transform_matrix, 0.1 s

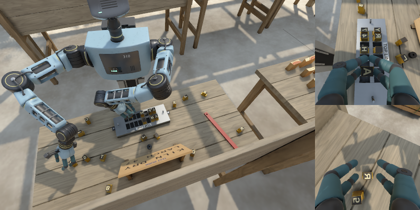R 528 -350 949, 35 -41 -84, -76 -66 0, 41, tips 19 -29 131, 19 29 131, -19 29 131, -19 -29 131. L 279 10 977, -10 54 -83, 98 18 1, 0, tips 19 9 128, 19 -6 126, -19 -20 131, -19 19 131. Base. Camera 780 124 1791, -54 5 -84, 11 99 -1
right matrix: 0.553 -0.756 0.351 0.528 -0.636 -0.655 -0.408 -0.350 0.538 0.002 -0.843 0.949; gripper: 0.041; thumb: 0.019 -0.029 0.131; index: 0.019 0.029 0.131; middle: -0.019 0.029 0.131; ring: -0.019 -0.029 0.131
left matrix: -0.157 0.983 -0.097 0.279 0.819 0.184 0.544 0.010 0.552 0.006 -0.834 0.977; gripper: 0.000; thumb: 0.019 0.009 0.128; index: 0.019 -0.006 0.126; middle: -0.019 -0.020 0.131; ring: -0.019 0.019 0.131
base: 0.000 0.000 0.000

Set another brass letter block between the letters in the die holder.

right matrix: 0.551 -0.757 0.351 0.528 -0.635 -0.654 -0.411 -0.350 0.541 0.003 -0.841 0.943
left matrix: -0.174 0.979 -0.108 0.272 0.822 0.205 0.531 0.000 0.542 0.004 -0.840 0.968; index: 0.019 -0.005 0.126; middle: -0.019 -0.008 0.126; ring: -0.019 0.006 0.126
